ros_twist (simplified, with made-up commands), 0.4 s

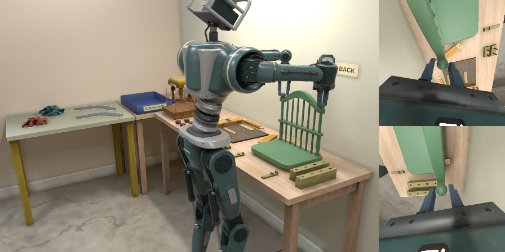R 565 -141 319, -1 1 -100, 99 13 -1, 33. L 566 135 319, 0 1 -100, -88 48 0, 34. Base. Camera -763 -1311 765, 43 85 -31, 89 -46 -3

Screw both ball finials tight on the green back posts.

right_twist: {linear: {x: -0.001, y: 0.001, z: -0.003}, angular: {x: 0.00, y: -0.02, z: 0.76}}
right_gripper: {position: 0.033}
left_twist: {linear: {x: 0.000, y: 0.000, z: 0.000}, angular: {x: 0.00, y: 0.00, z: 0.00}}
left_gripper: {position: 0.034}
cmd_vel: {linear: {x: 0.000, y: 0.000}, angular: {z: 0.000}}
